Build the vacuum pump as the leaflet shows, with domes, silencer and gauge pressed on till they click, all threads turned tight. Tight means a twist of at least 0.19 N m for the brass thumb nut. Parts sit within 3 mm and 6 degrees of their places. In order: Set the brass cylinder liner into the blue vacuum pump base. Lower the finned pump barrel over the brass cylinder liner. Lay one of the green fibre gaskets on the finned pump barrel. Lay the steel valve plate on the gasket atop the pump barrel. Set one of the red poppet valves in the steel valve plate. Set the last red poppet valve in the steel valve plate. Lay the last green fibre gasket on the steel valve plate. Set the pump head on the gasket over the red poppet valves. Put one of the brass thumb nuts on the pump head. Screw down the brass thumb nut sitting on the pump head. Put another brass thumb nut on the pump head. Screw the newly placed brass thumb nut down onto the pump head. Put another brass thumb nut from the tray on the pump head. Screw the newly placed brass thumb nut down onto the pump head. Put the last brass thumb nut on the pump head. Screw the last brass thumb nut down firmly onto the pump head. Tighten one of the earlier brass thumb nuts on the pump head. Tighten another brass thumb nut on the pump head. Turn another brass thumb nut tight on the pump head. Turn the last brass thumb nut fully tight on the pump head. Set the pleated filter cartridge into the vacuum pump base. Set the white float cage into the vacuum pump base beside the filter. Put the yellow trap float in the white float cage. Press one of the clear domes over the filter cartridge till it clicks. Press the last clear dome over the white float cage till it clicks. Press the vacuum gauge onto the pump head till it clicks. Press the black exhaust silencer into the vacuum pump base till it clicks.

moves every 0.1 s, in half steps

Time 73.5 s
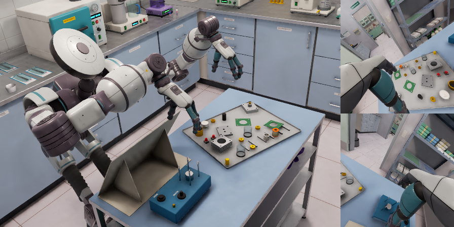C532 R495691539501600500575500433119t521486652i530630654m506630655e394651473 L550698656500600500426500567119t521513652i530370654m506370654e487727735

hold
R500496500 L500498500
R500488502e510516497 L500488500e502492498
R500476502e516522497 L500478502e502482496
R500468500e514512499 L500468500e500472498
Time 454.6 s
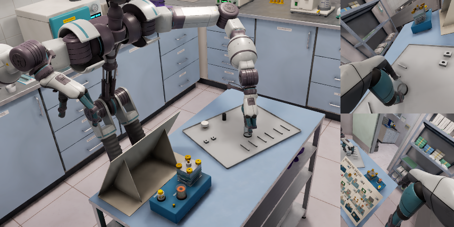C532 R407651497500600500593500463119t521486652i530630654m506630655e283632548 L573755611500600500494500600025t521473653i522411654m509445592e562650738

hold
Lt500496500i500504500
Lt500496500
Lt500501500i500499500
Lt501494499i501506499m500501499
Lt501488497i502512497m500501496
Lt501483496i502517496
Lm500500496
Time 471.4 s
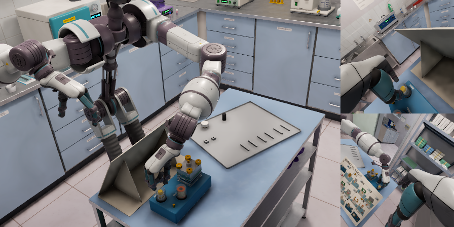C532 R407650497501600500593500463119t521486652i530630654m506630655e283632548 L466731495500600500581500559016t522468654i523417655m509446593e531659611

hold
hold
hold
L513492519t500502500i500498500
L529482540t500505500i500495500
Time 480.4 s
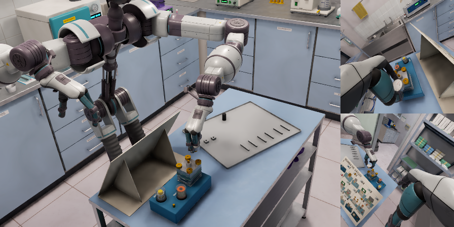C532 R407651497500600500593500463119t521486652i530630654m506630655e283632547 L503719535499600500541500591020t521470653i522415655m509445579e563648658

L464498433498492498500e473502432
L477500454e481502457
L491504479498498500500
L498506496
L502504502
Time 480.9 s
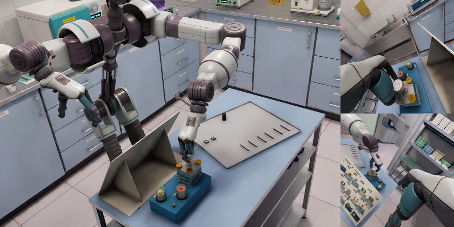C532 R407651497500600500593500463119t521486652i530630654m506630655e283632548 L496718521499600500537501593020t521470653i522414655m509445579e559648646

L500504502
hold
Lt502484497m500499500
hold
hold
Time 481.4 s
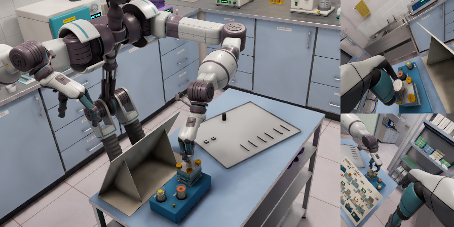C532 R407651497500600500593500463119t521486652i530630654m506630655e283632548 L496719521499600499537501593021t522470653i522414655m509444579e559649647

L502500502
L500504502
L498508502
L496510502500500502500
L498508500
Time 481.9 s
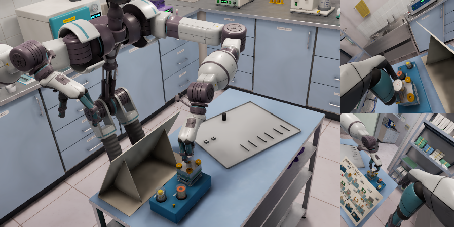C532 R407651497500600500593500463119t521486652i530630654m506630655e283632548 L496720522499600499537501593021t522470653i522414655m509444579e559650647

L500508500
L500510500
L500512500
L500510500
hold
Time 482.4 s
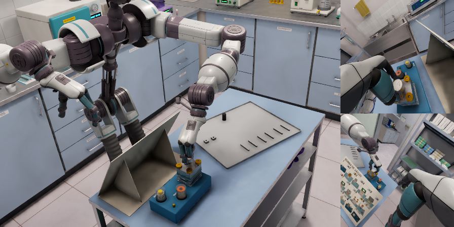C532 R407651497500600500593500463119t521486652i530630654m506630655e283632548 L496723522498600499537501593021t522470653i522414655m509444579e559652647

hold
Lt502480495i503521494
Lt504467490i506533489m500501501
Lt504460485i507540484
L500502500t504459485i507540484
L500508500t505459485i506542483m500499499
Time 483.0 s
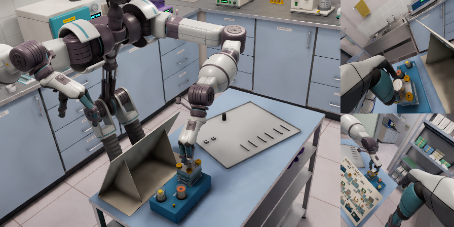C532 R407651497500600500593500463119t521486652i530630654m506630655e283632548 L496723522498600499537502593019t521469653i524415655m509445580e559652647

L500516500
L500522500
L502530500
L502536500
L502542500
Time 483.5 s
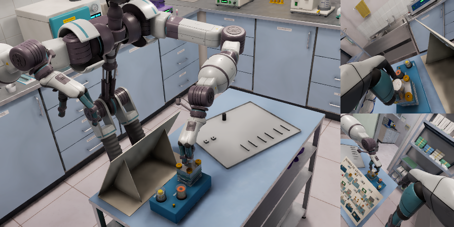C532 R407651498500600500593500463119t521486652i530630654m506630655e283632548 L496724522498600498537502593019t521469653i522415654m509444579e558653647

L502538500
L502530500
Lt505469488i506533486
L502492500500500498500
hold
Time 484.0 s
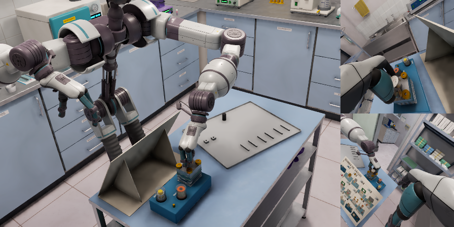C532 R407650497501600500593500463119t521486652i530630654m506630655e283632548 L496729522498600498537502593006t522460651i525424653m509444579e558656647

L500494498t504471488i505529487
L500496500t503475491i503525490
Lt503478492i504522492
Lt503480494i503520493
Lt503482494i503518494
Lt503483495i503517494
Lt503484495i503516495
L500500500500500500500
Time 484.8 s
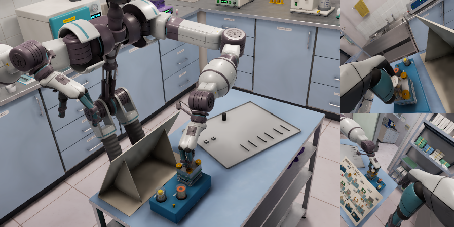C532 R407651497501600500593500463119t521486652i530630654m506630655e283632548 L496729522498600498537502593007t522461651i524423653m509444579e558656648

Li502516495
hold
hold
L500500500500500500500
hold
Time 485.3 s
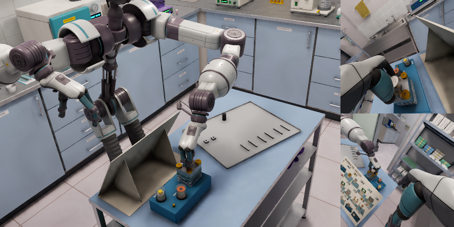C532 R407651497500600500593500463119t521486652i530630654m506630655e283632548 L496729522498600497538504593007t521461651i524423653m509444579e558657648

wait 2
Lt503485496i502515495
L500500500504500498500t501493498i501507498
L500498500t500501500i500500501
L500498498504502498500i500499500
L500498500502508498500
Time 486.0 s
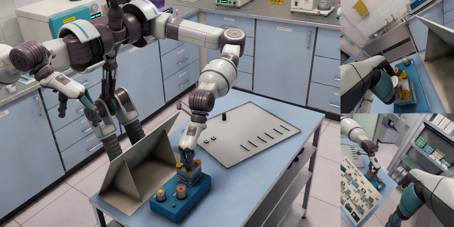C532 R407651497500600500593500463119t521486652i530630654m506630655e283632548 L496729522498600499538502592009t521463651i524422654m509444579e558656647

L500496500500518500500t501500500i500500499
L500496500500526500500t500501500i500499500
L500496500500528500500t500505500i500495500m500500501
L500494500500524500500t499512501i498488501m500501506
L498494500502514500500t499517501i497482501m500502509
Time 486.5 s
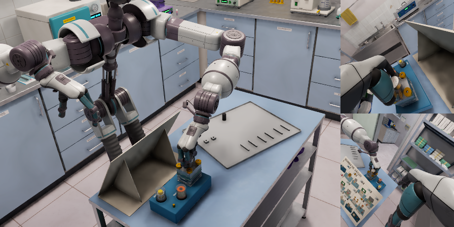C532 R407651497500600500593500463119t521486652i530630654m506630655e283632548 L496728522499600499557502582018t521468652i523416654m509444580e557658646

L500494498502506500500t500511501i498488501m500502509
L500496500i499496500m500500507
L500496500m500500505
L500496500i500501500
Lm500500502
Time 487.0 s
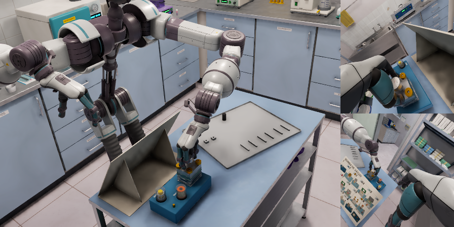C532 R407651497500600500593500463119t521486652i530630654m506630655e283632548 L496727522499600500559501581034t521480653i521405654m509446592e557657645

hold
hold
L500474500e504480500
L500448504e508464505
L507426519500498500500e517456521
L515430541500494500500e523458542
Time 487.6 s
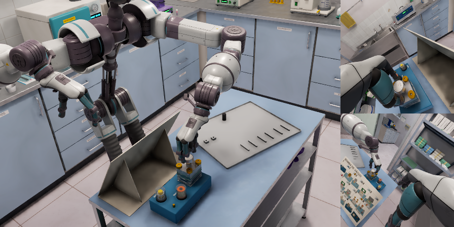C532 R407651497501600500593500463119t521486652i530630654m506630655e283632548 L496717523499600499558501581034t521479653i521405655m509446593e559651647

L529460570500490500500e533470572
L540496591500486500500e536486595
L543526603502484500500e535504607
L543528603502484500500e529504608
L539530601502486502500e523506610
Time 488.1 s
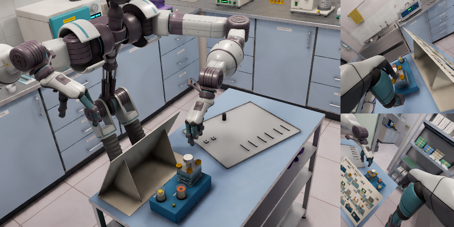C532 R407651497501600500593500463119t521486652i530630654m506630655e283632548 L506716547499600499547501588034t521479653i521405655m509446593e567647672

L539530599502486500500e517508609
L539534599502484500500e511510609
L541534599500484500500e506508611
L541534599500486500500e500508612
L539534601502486500500e492508612
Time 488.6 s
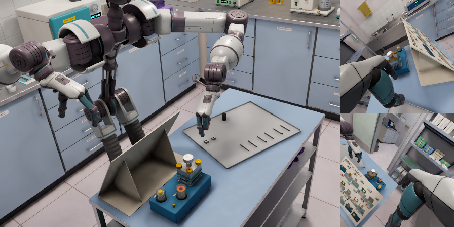C532 R407651497501600500593500463119t521486652i530630654m506630655e283632548 L517725574499600499535501594034t521479653i521405655m509446593e570650703

L539530599502486500500e486504611
L539534599502486500500e482504611
L539538599502484500500e477506609
L541534599502484500500e471500606
L541532599502486500500e467494608
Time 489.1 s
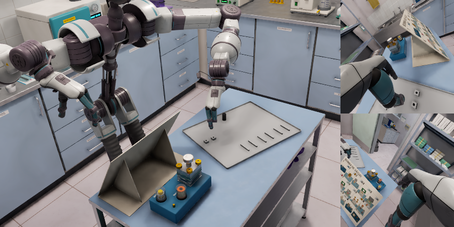C532 R407651497501600500593499463119t521486652i530630654m506630655e283632548 L528734601499600499521501598034t521479653i521405655m509446593e564651733

L541532599500486500500e461492604
L541534599500484498500e457490601
L539534599502484500500
L539532599502486500500
L541532599502486500500
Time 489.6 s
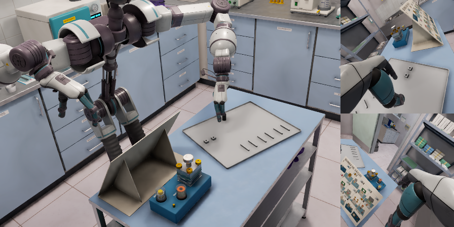C532 R407651497501600500593499463119t521486652i530630654m506630655e283632548 L539743628500600499507501600034t521479653i521405655m509446593e552648761

L539534597500484500500
L536532591500486500500
L527524570502490498500
L519516545502492498500
L511508521
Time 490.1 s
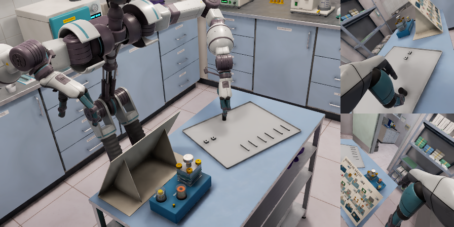C532 R407651497501600500593500463119t521486652i530630654m506630655e283632548 L547750649500600500495500600034t521479653i521405655m509446593e540644777

L504502506
hold
hold
L500514500t500499500i500502500
L500528500500500502500t500495500i501505500
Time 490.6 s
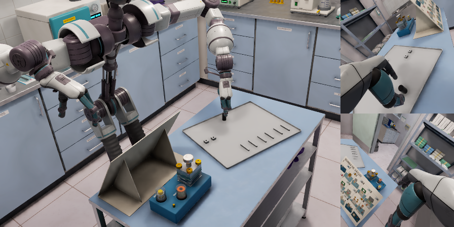C532 R407651497501600500593500463119t521486652i530630654m506630655e283632547 L548751650500600500495500600033t521479653i521405655m509446593e540644777

L500532500t500492500i501508500
L502526498t500490500i501505500
L500516500t500497500i500505500
Lt500498500i500504500
Lt500498500
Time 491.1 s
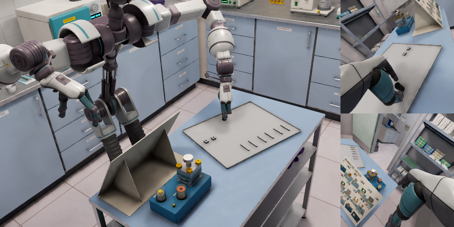C532 R407651497500600500593500463119t521486652i530630654m506630655e283632547 L548757650499600500495500600021t521471653i522414655m509446593e541646775

hold
Lt500497499i500505499
Lt500501500i500501500
Lt500498500i501503500
Lt500498501i500502501
Li500503501
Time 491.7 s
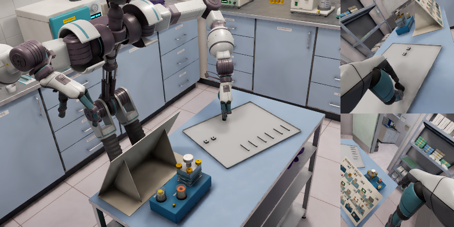C532 R407651497500600500593500463119t521486652i530630654m506630655e283632548 L548757650499600500495500600015t522467653i523419655m509446593e541646775

Lt500497500i500504500
Lt500496500i501506500
Lt500496500i501507500
Lt500496500
Lt499500500i500502499
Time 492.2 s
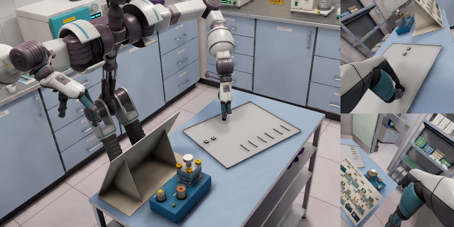C532 R407651497500600500593500463119t521486652i530630654m506630655e283632548 L548757650499600500495500600008t522464653i524425656m509446593e541646775

Lt500494499i501506498m500500499
Lt501489497i502511496m500501496
Lt502485496i502513496
Lm500500496
L500496498i502514496m500500496
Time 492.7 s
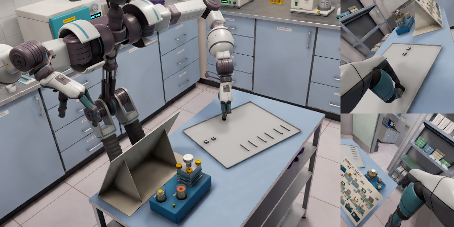C532 R407651497500600500593500463119t521486652i530630654m506630655e283632548 L548757650499600500495500600006t521462653i524426655m509446588e541646775

L498476496m500500496
L497452488m500500496
L491442459500498500500t502486496m500500496
L485444427e533504460
L482452405m500500496e551508433
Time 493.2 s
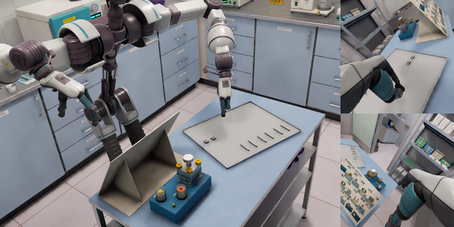C532 R407650497501600500593500463119t521486652i530630654m506630655e283632548 L545744639500600500494500600006t521462653i524426655m509446582e544645772

L481460396e555514422
L475466394
L473464394500498498500m500498498
L473464396
L471468398
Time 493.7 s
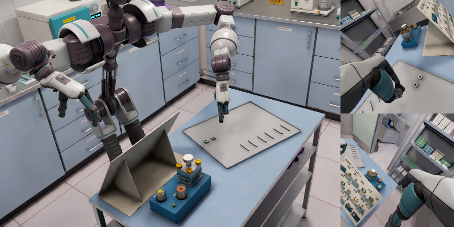C532 R407651497500600500593500463119t521486652i530630654m506630655e283632547 L539734611500600501493499600007t521462653i524426655m509444578e558650748

L471468398e539510396
L469468396498498500500e535504392
L467466396
L465470399
L465466399
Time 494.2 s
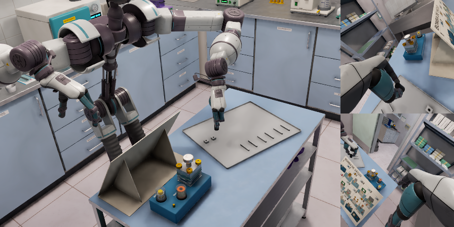C532 R407651497500600500593500463119t521486652i530630654m506630655e283632547 L530726582500600500492500600007t521462653i524426655m509444578e567653719

L465466399e514498387
L463466399e508492382
L459468399500498500500e504494386
L459468401t503486496e496496387
L457466403498498498500e490496389
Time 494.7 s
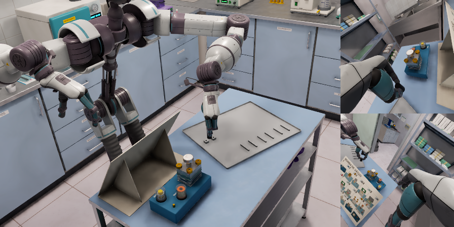C532 R407651497500600500593500463119t521486652i530630654m506630655e283632547 L520718558499600501491499600007t521462653i524426655m509444578e569651687

L455466403e485490391
L455470403e481490392
L455470403e475490394
L451474402500498500500e469492396
L449482402e463494395
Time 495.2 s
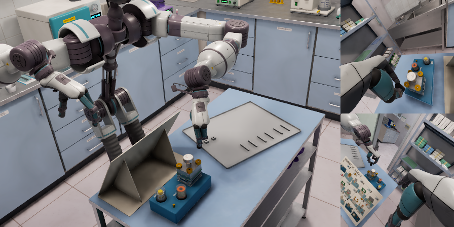C532 R407651497500600500593500463119t521486652i530630654m506630655e283632547 L506709528500600501490499599007t521462653i524426655m509444578e563649658

L447492402e457500399
L444508404e453508403
L444518404496498498500e448512406
L446534408e444522412
L446542412498498500500e439528418
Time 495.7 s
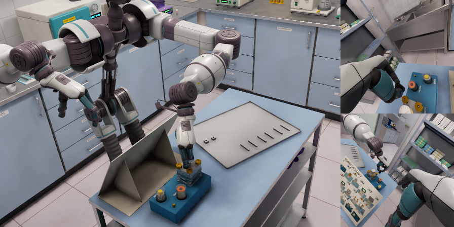C532 R407651497500600500593500463119t521486652i530630654m506630655e283632547 L491713503500600501489499599007t521462653i524426655m509444578e550651631

L448552416e437532424
L451564422e437538431
L456572433t504487497e438542442
L462572443e443542452
L478564466
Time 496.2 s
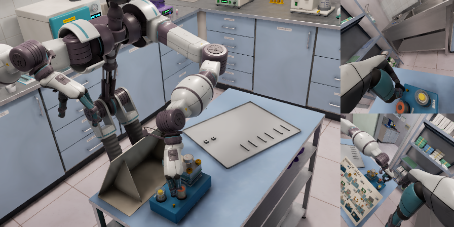C532 R407651497500600500593500463119t521486652i530630654m506630655e283632548 L479730484500600501489499599007t523463653i524426655m509444578e532660612

L493552487
L502532498
L502516502
L500506502
L500504500
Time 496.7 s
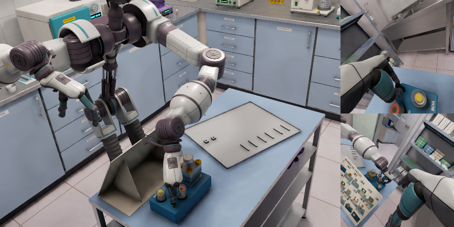C532 R407651497500600500593500463119t521486652i530630654m506630655e283632548 L479736483500600500488500599007t523463653i524426655m509444578e530665611

hold
hold
hold
hold
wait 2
L502504500498500498500
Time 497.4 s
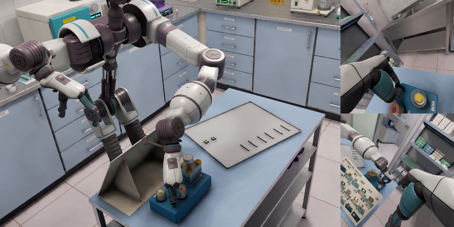C532 R407651497500600500593500463119t521486652i530630654m506630655e283632548 L479737483500600500488500599007t523463653i524426655m509444578e530665611

L504506502496500498500t501486496
L502508502
L502508500
L500510500
L500512500
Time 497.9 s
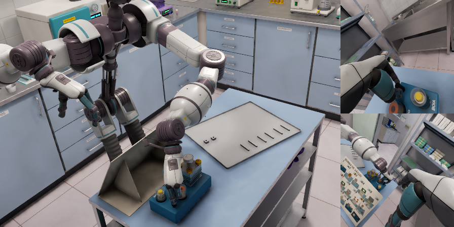C532 R407651497500600500593500463119t521486652i530630654m506630655e283632548 L479739484501600498488502599007t522463653i524426655m509444578e530667612

L500510500
L500510500
L500510500
L500510500
L500506500
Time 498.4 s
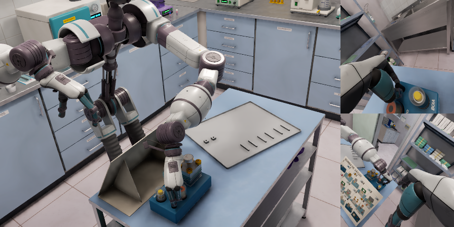C532 R407651497500600500593500463119t521486652i530630654m506630655e283632548 L479741483501600498489502599007t522463653i524426655m509444578e529668612

hold
hold
Lt504476493i504524491m500501502
Lt505463485i507536482
Lt506459483i508539480m500500501
Lt506459482i508540479
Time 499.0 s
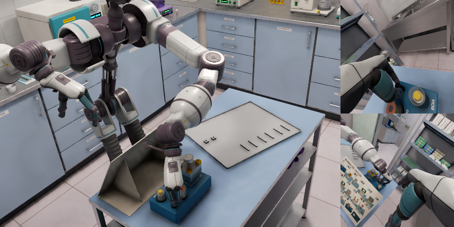C532 R407651497500600500593500463119t521486652i530630654m506630655e283632548 L479741483501600498488502599005t522462653i524427655m509445580e529668612

L500508500m500499499
L500516500e498502500
L500524500e496504500
L502530500
L502536500t505460483i508541479
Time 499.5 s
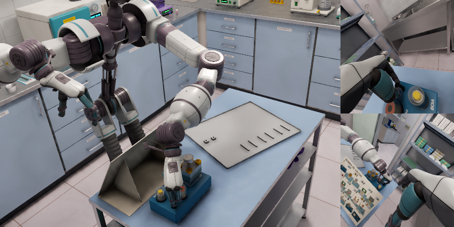C532 R407650498500600500593500463119t521486652i530630654m506630655e283632548 L479742484501600498488503599005t522461652i524427655m509444579e529668612

L502540500
L502542500
L504542498
hold
hold
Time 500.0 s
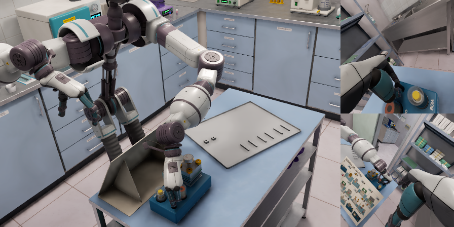C532 R407651498500600500593500463119t521486652i530630654m506630655e283632548 L479742484501600497488503599005t520461652i524427655m509444579e529669612

L504528500t505465486i507536483
L504516500t504468488i506533485
L504506498t505471490i506531487
L504496500t504473491i505529488
L502494500t504474491i505527489
